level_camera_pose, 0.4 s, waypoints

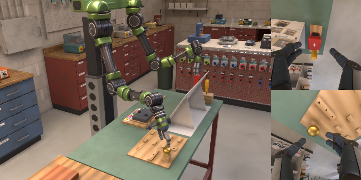R 144 766 1143, 19 98 6, -26 -1 96, 54, tips 0 -36 146, 12 35 146, -12 35 146. L 498 647 1952, 3 100 -1, 50 -1 86, 76, tips 0 47 145, 12 -46 146, -12 -46 146. Base. Camera 1760, -1 38 93, 100 3 0
R536692536519598506474499596054t500500500i500500500m500500500 L624662738503600499550499586076t500500500i500500500m500500500 B500500500

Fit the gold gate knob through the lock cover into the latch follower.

R537696533520598506474500597054 Lm500499500
